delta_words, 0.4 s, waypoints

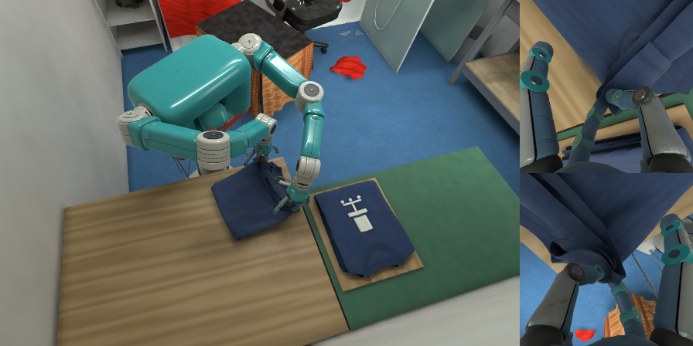R 9 1041 681, -5 100 -1, -44 -1 90, 0, tips 0 -5 121, 75 0 122, 0 7 125, -76 0 122. L 125 1040 455, -18 95 -25, -45 15 88, 0, tips 0 9 121, 75 0 122, 0 -4 124, -75 0 122. Base. Camera 1132, 0 86 50, 100 0 0

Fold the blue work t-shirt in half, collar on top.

R left 27 up 30 near 13 tipaway 4 tipright 2t500529475i500500500m500458451r500500500 L left 27 up 31 near 13 tipnear 4 ccw 1 tipright 1t500473478i500500500m500540451r500500500 B500500500
